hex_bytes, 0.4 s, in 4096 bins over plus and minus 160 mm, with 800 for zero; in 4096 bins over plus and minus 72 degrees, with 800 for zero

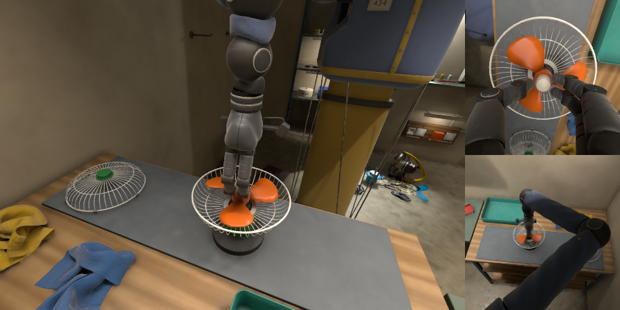R 33 309 396, 1 100 0, -27 1 -96, 33, tips 0 -28 177, 15 27 178, -15 27 178. Base. Camera 490, 2 51 86, 100 -4 0

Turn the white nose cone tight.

800800800800800800E488008907FE8007757FF8007717FB800800800
